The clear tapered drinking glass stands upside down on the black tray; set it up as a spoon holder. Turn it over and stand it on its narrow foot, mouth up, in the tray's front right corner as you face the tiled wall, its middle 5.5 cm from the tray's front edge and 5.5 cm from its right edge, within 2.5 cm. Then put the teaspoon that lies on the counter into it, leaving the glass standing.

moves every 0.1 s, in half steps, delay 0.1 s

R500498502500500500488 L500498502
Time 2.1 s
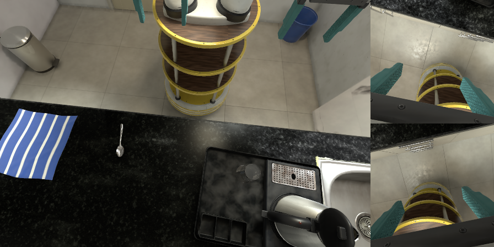C568 R485593369500600500400500508110e475517456 L580589350500600500400500508110e580519438

R507502494498498500500
R516510482494498499500
R530518464489496498500
R545524446485492497500
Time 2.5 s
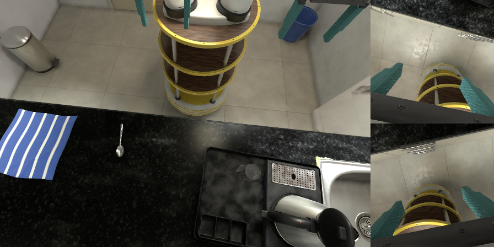C568 R487595366500600497400500507106e475517455 L581589350500600500400500508110e580519438

R556530433483490498500
R562536425481490498500
R565538420479488497500
R565536420479488497500
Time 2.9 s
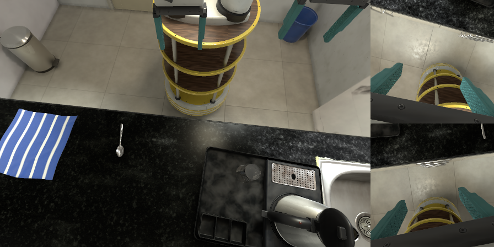C568 R500603350502599485400502499098e478519446 L581589350500600500400500508110e580519438

R563536421479490497500
R565538420479490497500
R565538420479488497500
R565538420477488497500
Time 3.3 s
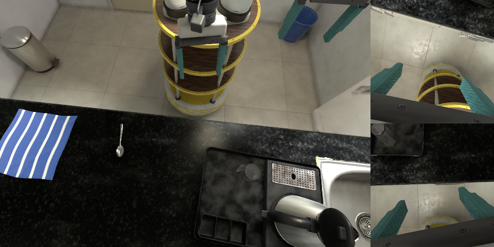C568 R514611332506596471400503491098e483522434 L581589350500600500400500508110e580519438

R565538420477490497500
R563538421479490497500
R563540421481488496500
R561540421481490496500
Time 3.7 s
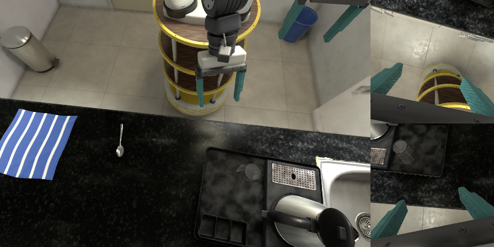C568 R528620314510590458402503482098e489528422 L581589350500600500400500508110e580519438

R561540421479490497500
R559542422479490497500
R557544420481490496500
R555546421483492498500
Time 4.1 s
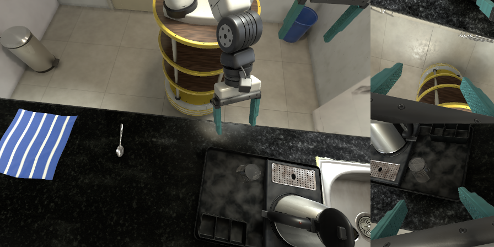C568 R542630296516583447403502474098e497538409 L581589350500600500400500508110e580519438

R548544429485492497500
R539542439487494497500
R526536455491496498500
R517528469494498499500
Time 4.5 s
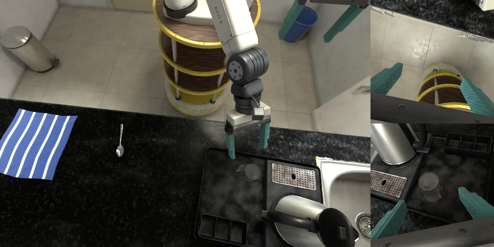C568 R552640281520578441405500469098e504551397 L581589350500600500400500508110e580519438

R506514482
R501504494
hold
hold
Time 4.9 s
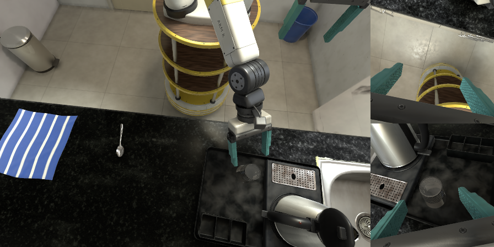C568 R554643277520577439405500468098e507556394 L581589350500600500400500508110e580519438

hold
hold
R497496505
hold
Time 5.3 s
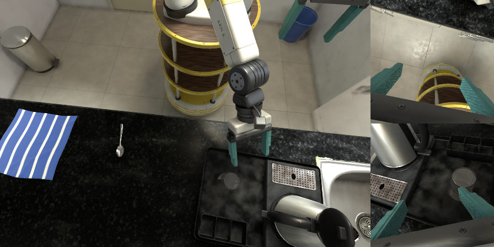C568 R554643277520577439405500468098e507556394 L581589350500600500400500508110e580519438

hold
R497498503
R485498497
R469498491498500499500
R449500484495500497500
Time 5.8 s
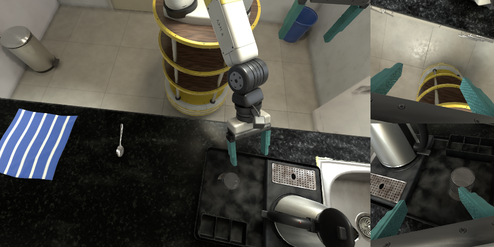C568 R553643277520577439405500468098e506556394 L581589350500600500400500508110e580519438

R434506475493500498500
R436518464
R450530456496500499500
R477540454
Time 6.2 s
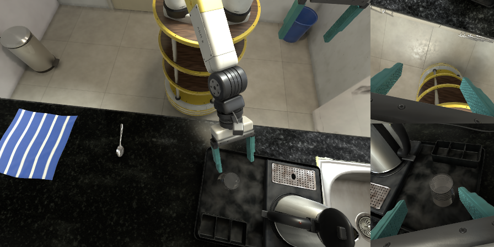C568 R540645271521574436405500468098e497559391 L581589350500600500400500508110e580519438

R502544458
R512540466
R510532473
R507524480
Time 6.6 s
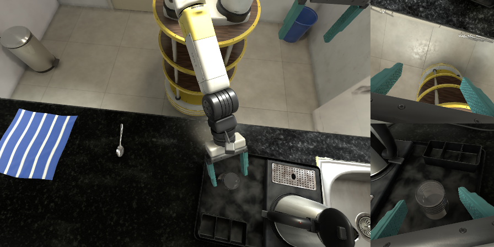C568 R539654262521573436405500468098e497571383 L581589350500600500400500508110e580519438

R503516487
R501508494
hold
hold
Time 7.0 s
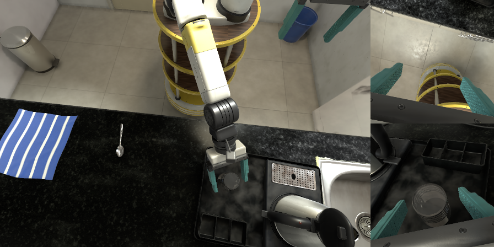C568 R540659258521573435405500468098e499578381 L581589350500600500400500508110e580519438

R499498504500500500460
R499498504500500500460
R499498502500500500460
hold
R499498502500500498460
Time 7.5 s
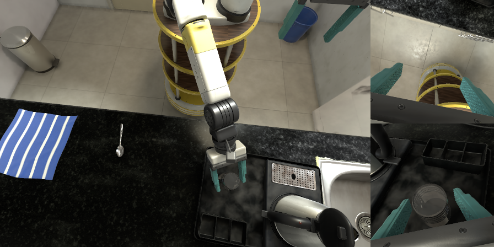C568 R540659258521573435405500468070e499578381 L581589350500600500400500508110e580519438

R499498504500500498460
R499498502500500500490
R499498502500500500490
R499498502500500500490
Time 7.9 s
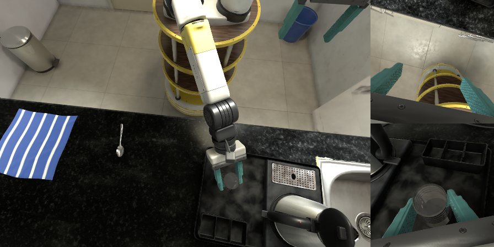C568 R540659258522573436405500468058e498578381 L581589350500600500400500508110e580519438

hold
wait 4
R500482508499502496500 L495504497503494503485
R500466516499502488500 L491510490508488506500
R498452525501504479500 L488514482513482511500
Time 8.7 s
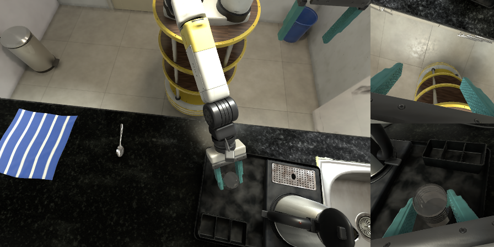C568 R540657259523572435405503469057e498577381 L580590349498600502400498505110e580520437

R496448534504504472500 L482518478516476515500
R497452538504506466500 L481522474516472517500
R495458540504506464500 L479522472518470516500
R496464542503506462500 L479522472518472516500
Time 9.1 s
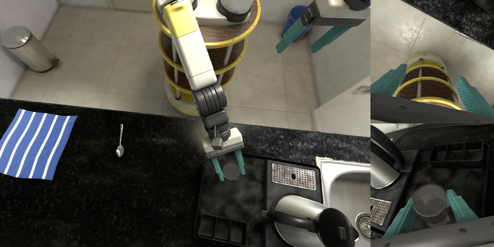C568 R540647266535568435407524474057e487567385 L577595343486598513402488485095e580525425

R496468542505506462500 L479522472516472517500
R496472542503506462500 L479522472517472519500
R496476542503506462500 L479522472519472518500
R496478542503508462500 L479524472518472516500
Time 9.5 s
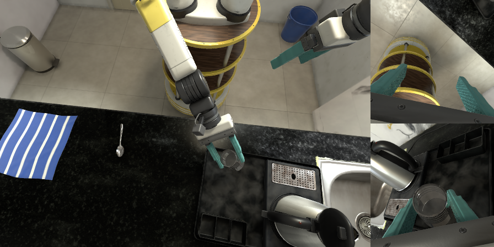C568 R539641275550557435416550480057e469564389 L572600336469593522410479462095e582533411

R496480542503508462500 L476524471516472517500
R496482542503506462500 L476524471516470517500
R495482540503506462500 L478524470519470518500
R495484540503506460500 L476524471519472518500
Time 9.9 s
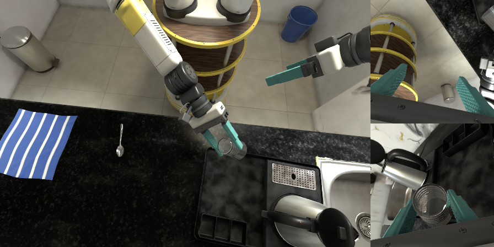C568 R538637283560544433432572486057e450569393 L567605329453585526424476440095e584542400

R493484541503506460500 L476524471516472517500
R493484541503506462500 L474524471516472517500
R493486541503506462500 L476526471519472518500
R493488541503506462500 L476528471519472518500
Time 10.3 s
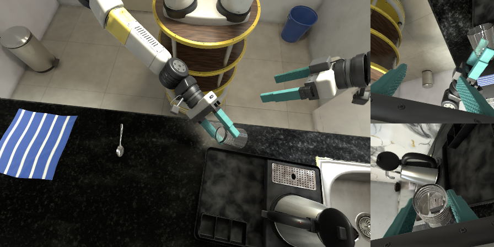C568 R537634292566527430455589492057e433584397 L562611322437574525442477422095e587551392

R493490539504506464500 L474526469516470517500
R494490536502506467500 L474526469516470517500
R494492534501506469500 L474528469517472519500
R496494526501504477500 L474530469518472516500
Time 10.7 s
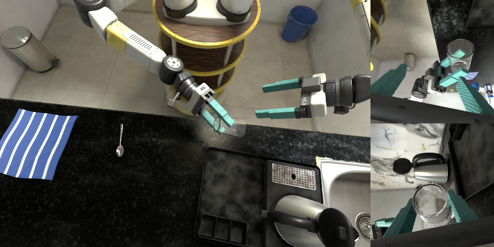C568 R535632300568511427479598496057e421604401 L556617315423561519463483409095e590559387

R498496517501502485500 L476530471518472516500
R500496510500502492500 L477528473516474517500
L478526477513476513500
L483520481511482510500
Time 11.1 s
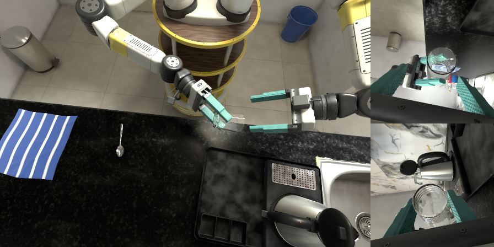C568 R534632303567505426489599497057e418616404 L551624308414549510484493402095e592565384

L489512488506488507500
L495506495503492503500
hold
R499498502
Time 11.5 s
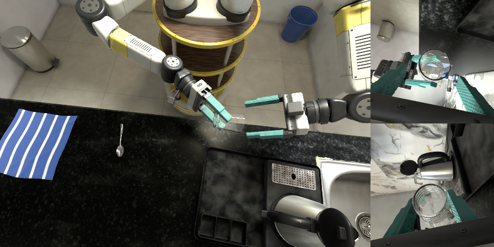C568 R534632303567505426489599497057e418616404 L549627305411545505493497400095e593566383

hold
hold
hold
R502498501 L499496504
L499496506
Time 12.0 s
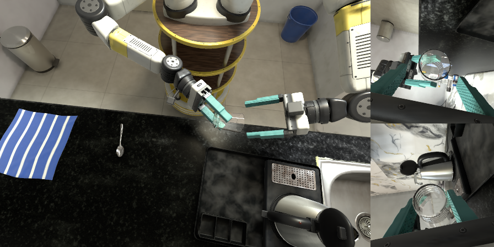C568 R534632303567505426489599497057e418616404 L549627305411545505493497400095e593566383

hold
hold
hold
L488504503
L474510502
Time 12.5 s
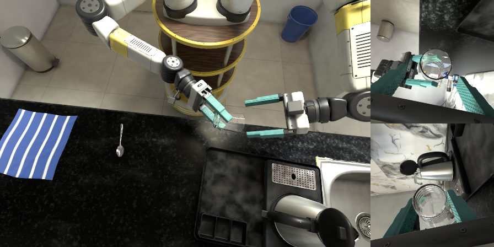C568 R535632303567505426489599497057e418616404 L549627305411545505493497400095e593566384

L462518503499502502500
L453524503
L453524503
L459518502
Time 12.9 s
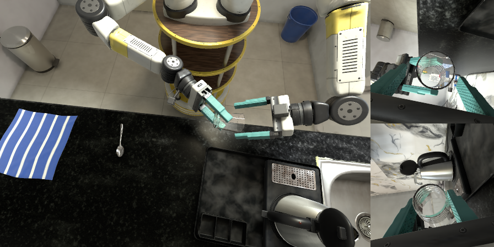C568 R535632303567505426489599497057e418616404 L540631305410544506492496400095e590566383

L470514503
L478510503498500500500
L488504503
L497500503
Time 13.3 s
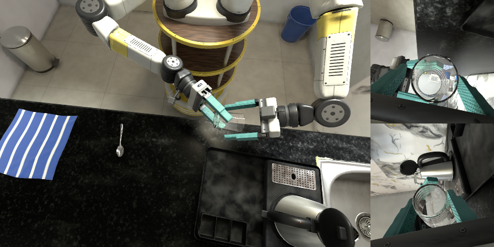C568 R534632303567505426489599497057e418616404 L534634305410544505492495400095e587566382

hold
L502498501500500500460
L500498502500500500460
L501500504500500500460
L501498504
hold
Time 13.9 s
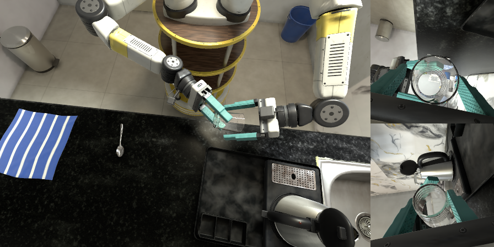C568 R534632303567505426489599497057e418616404 L534635306410544506492495400093e587567382

L500498502500500500460
L500498502500500500460
L500498502500500500490
L499498502500500500490
L499498502500500500490
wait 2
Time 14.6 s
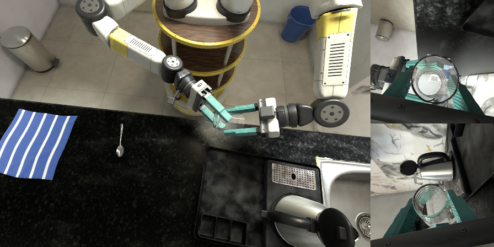C568 R534632303567505426489599497057e418616404 L534634305410544506491496400063e587567382

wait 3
R501498504500498500535
hold
R501498504500500500500 L500498502
hold
hold
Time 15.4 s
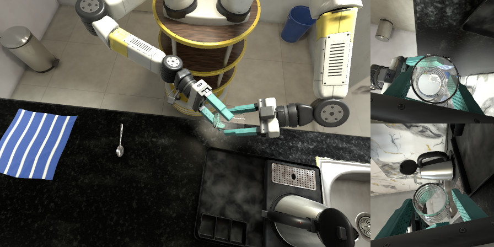C568 R535632303567505426489599497085e418616404 L534634305410544506492496400063e587566382

hold
R495498505
R487498515
R474496529501498504500 L500498502498502499500
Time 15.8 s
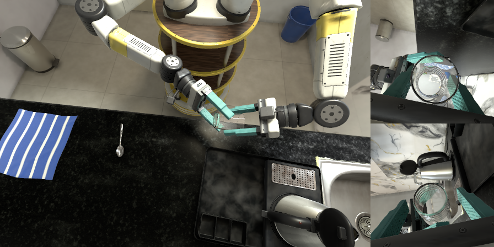C568 R534632304567505426489599497092e417616404 L534634305410544506492496400063e587567382

R460496540501498506500 L500500498495504495500
R448498548502498508500 L499500494489508488500
R437498554505496511500 L499502488483514481500
R430500552506492517500 L499504486478516479500
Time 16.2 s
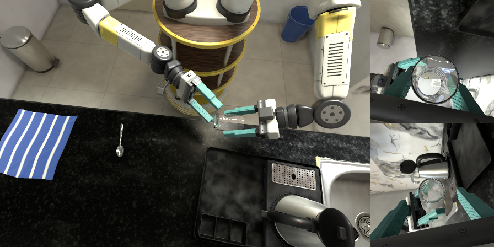C568 R524632312568510427484599498092e410611413 L534635304414550507486490401063e586567381

R426502543508490523500 L499506486478516479500
R429504530509490527500 L501504485478518477500
R436504518509490529500 L500504484478518477500
R446506507511488528460 L500506484478518477500
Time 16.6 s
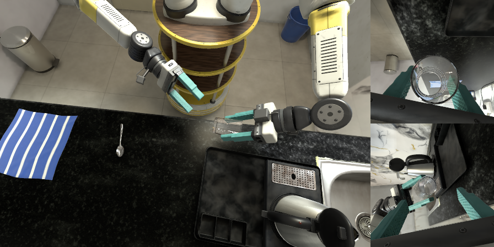C568 R508632321569526433467594502092e403593428 L533636300425566509470478407063e580568380

R452506499511488528460 L500506484476518477500
R455506494509490529460 L502506483476516477500
R455506494509490529500 L502506483478516477500
R453506495509490529461 L502506483478518477500
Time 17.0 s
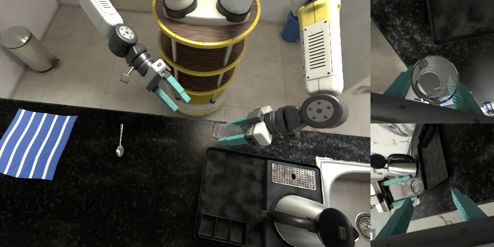C568 R497634320567546441447585506062e408575431 L533638296439579505454469417063e573567379

R453506495509490531500 L502508483478518477500
R453504495511490530500e536456485 L502506483478518477500
R453504495511490528500e533468482 L502506483478518477500
R452506495509490529500 L502508483476518477500
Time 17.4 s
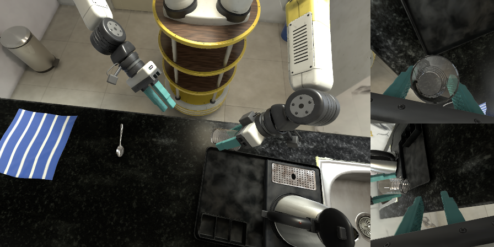C568 R486636318559564451429571507034e415563430 L533640291455589498437467430063e567565380

R453506495509490529500 L502510483476518477500
R453504495509490529500 L504508483478516477500
R451504493509490529500 L504510483478516477500
R449506494509490529500 L502510483478518477500
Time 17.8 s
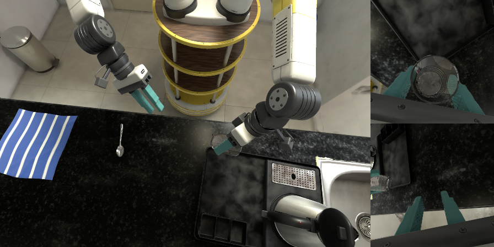C568 R475637317547578460416553505034e422557427 L534643287470595487422468446063e560561382

R449508494509490531500 L502512483477518475500
R447512494511490530500 L502512483475518475500
R443518493511490528500 L504512485476518477500
R438526492509490529500 L504514485478516477500
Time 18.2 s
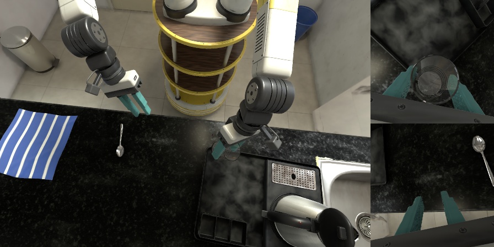C568 R463640315532590470406534501034e428554421 L534646282485595473410476463063e554558385

R434536491509490529500 L503518485478516477500
R432544490509492529500e511530460 L501518485478518477500
R432548490509492527500 L503520485478518477500
R438548492508492523500 L503522487478516479500
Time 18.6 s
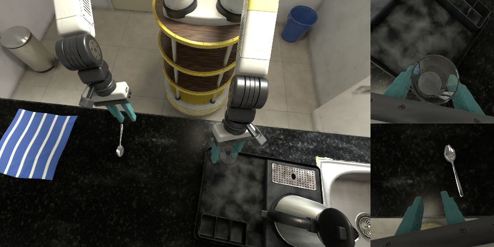C568 R448649313514597478401513495034e432558414 L534650278497591459403487479063e547555388

R449544494504494517500 L504520491481514480500
R462534495503496514500 L501516496486512485500
R474524496502498510500 L501514498489508490500
R487514497499498506500 L504508499492504494500
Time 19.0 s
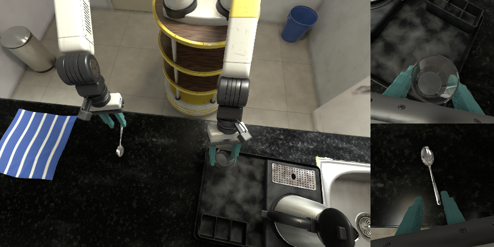C568 R437658311503598483400502491034e432564408 L534655276504585447401498490063e541555390

hold
hold
L502498501
hold
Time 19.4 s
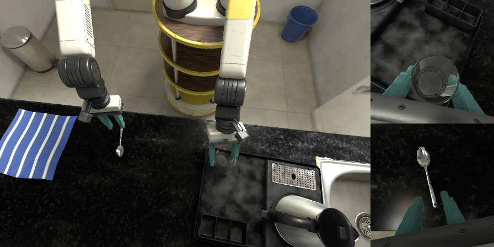C568 R436659310502598483400500491034e433565407 L534656276505583445400500491063e539556390

hold
hold
L506498501
hold
hold
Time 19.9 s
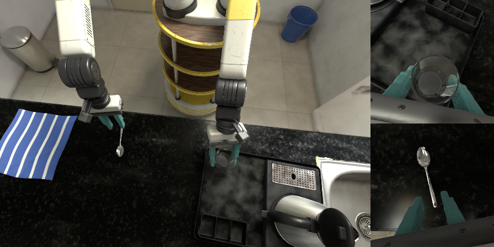C568 R436659310502598482400500491034e433565407 L535656275505584445400500491063e539556390

hold
R504512501 L500504502
R503528497 L502512500
R503536495 L502516500
R501534496500500500500 L500514500
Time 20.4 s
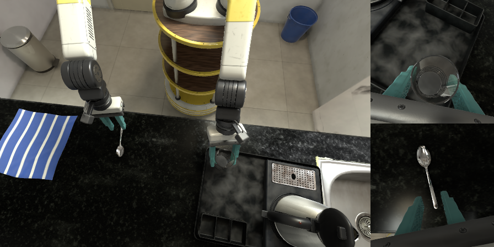C568 R436662310502598483400500491034e433567406 L535658275505583445400500491063e539557389

R501528498 L500512502
R502522500 L500508502
R504516499 L500506502
R504512499 L500504500
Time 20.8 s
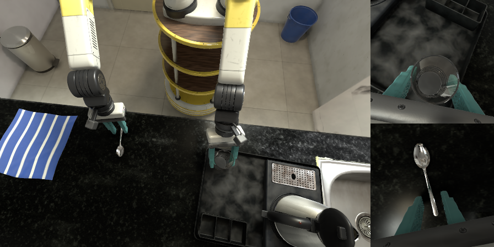C568 R436669309502599483400500491034e432570404 L534661275505584445400500491063e538559388

hold
R500500502 L502500501
hold
R500498502500500500466 L503500503498500500525
hold
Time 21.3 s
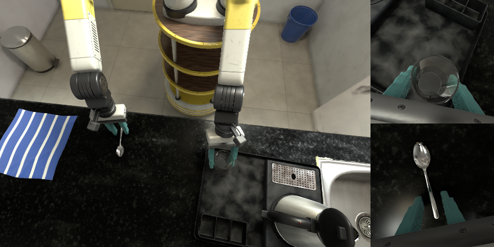C568 R436671309502598483400500491034e433571403 L534662275505584445400500491063e538559388

hold
L502500501
hold
hold
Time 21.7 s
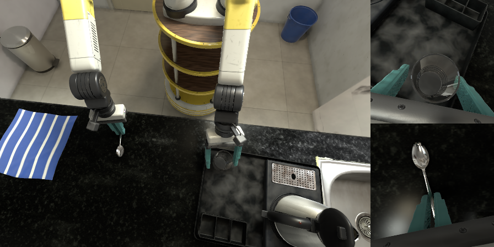C568 R436671309502599483400500491007e432571403 L534662275505583445400500491088e538559388

hold
hold
R507482502501502498500 L501484512
R513462501505506495500e501504496 L500466525
R522436499507510488500 L502446541500502500500
